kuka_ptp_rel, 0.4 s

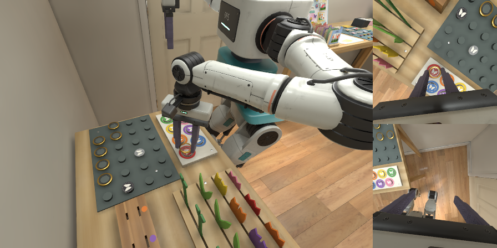R joints 116 40 -88 117 -64 97 -101, 348 -134 1030, 0 0 -100, 0 -100 0, 128. L joints 95 79 -100 129 -93 85 -68, 336 326 852, 1 0 -100, 88 -47 0, 40. Torso joints 309. Base. Camera 398 703 1285, -12 -74 -67, -99 14 2

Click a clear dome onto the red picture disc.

R: PTP_REL {A1 0.03, A2 0.04, A3 0.02, A4 0.07, A5 0.02, A6 -0.01, A7 0.04}
L: PTP_REL {A1 -1.94, A2 0.33, A3 -1.07, A4 1.08, A5 -2.33, A6 -1.96, A7 0.97}
L: GRIP(29.8)
